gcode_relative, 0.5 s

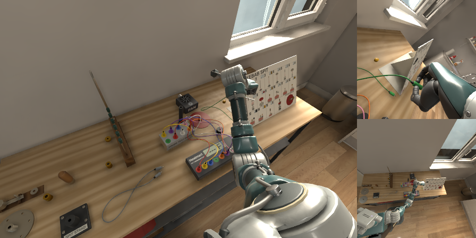R 469 -604 217, -13 -20 -97, 26 -95 16, 1, tips 18 35 106, 19 57 107, 6 45 62, -10 43 56, -22 41 51. Base. Camera 120 -45 740, 56 -33 -76, -51 -86 0

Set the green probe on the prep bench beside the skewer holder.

G91 G1 X-4.2 Y-6.5 Z72.5 A-5.5 B2.4 C4.0 S0.0
